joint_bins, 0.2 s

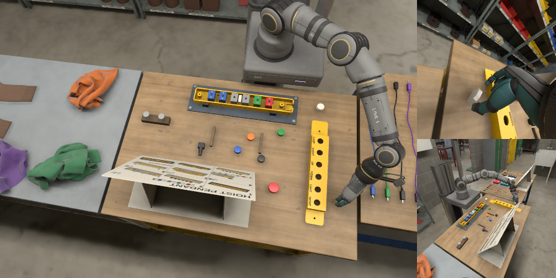R joints -52 71 -33 50 -6 56 84, 582 276 48, 0 0 -100, 78 -63 0, 32, tips 12 8 105, 13 70 105, 5 37 62. Torso joints 553. Base. Camera 831 -60 1035, -37 -12 -92, -16 98 -7

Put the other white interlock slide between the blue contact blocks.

129 133 128 125 128 127 130 90 128 129 128 128 126 128 128 128 128 128 128 128 128
